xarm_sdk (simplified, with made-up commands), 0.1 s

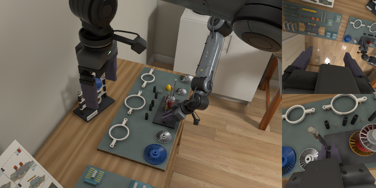R 458 -94 71, 67 0 -74, 0 -100 0, 15. L 541 374 625, 0 0 -100, 0 -100 0, 94. Base. Camera 311 790 1042, 22 -70 -68, -95 -33 3
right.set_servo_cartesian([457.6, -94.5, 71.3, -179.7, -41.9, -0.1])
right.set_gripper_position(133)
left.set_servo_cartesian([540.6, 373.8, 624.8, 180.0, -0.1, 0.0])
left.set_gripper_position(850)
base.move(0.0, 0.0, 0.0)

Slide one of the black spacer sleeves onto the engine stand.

right.set_servo_cartesian([457.1, -93.7, 69.3, -179.7, -41.8, 0.1])
right.set_gripper_position(233)
left.set_servo_cartesian([540.6, 373.9, 624.8, 180.0, -0.1, 0.0])
base.move(0.0, 0.2, 0.0)
